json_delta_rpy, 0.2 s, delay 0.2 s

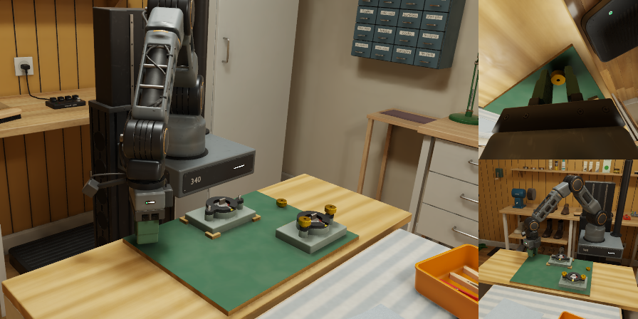R 382 -360 32, -1 0 -100, -88 47 1, 24. Base. Camera 1051 -854 482, -63 70 -33, 73 68 6

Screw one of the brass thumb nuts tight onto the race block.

{"arm": {"position": {"x": 8.4, "y": 31.7, "z": 23.4}, "rotation": {"roll": -0.1, "pitch": -0.1, "yaw": 16.6}, "grip": 0.21}}
